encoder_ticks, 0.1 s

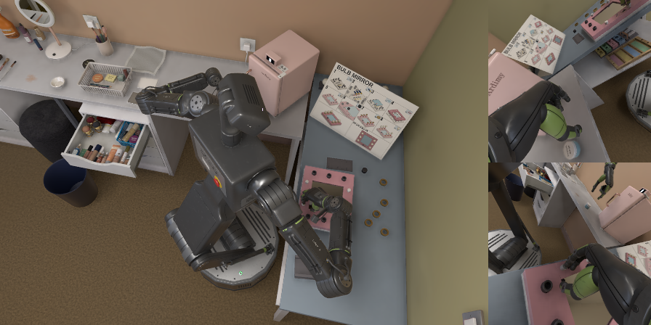R joints 5 70 -35 124 92 -54 -59, 262 -208 66, -2 6 -100, 0 100 6, 31, tips 15 24 124, 23 70 126, 6 70 125, -10 40 66, -21 39 60. L joints -51 49 43 136 79 -64 -28, 254 339 137, 0 0 -100, -78 63 0, 37, tips 15 -12 124, 15 -82 125, 6 -44 74, -9 -41 66, -21 -39 60. Torso joints 443. Base. Camera -281 -530 1441, 27 41 -87, 84 -55 0
2107,2840,1645,3457,3090,1430,1371,31,15,24,124,23,70,126,6,70,125,-10,40,66,-21,39,60,1463,2611,2537,3594,2949,1323,1727,37,15,-12,124,15,-82,125,6,-44,74,-9,-41,66,-21,-39,60,443,0,0,2048

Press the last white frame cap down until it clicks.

2139,2846,1663,3478,3090,1415,1434,34,15,23,124,23,74,126,6,70,125,-10,40,66,-21,39,60,1461,2610,2538,3593,2950,1323,1726,36,15,-12,124,15,-82,125,6,-44,74,-10,-41,66,-21,-39,59,443,0,0,2048
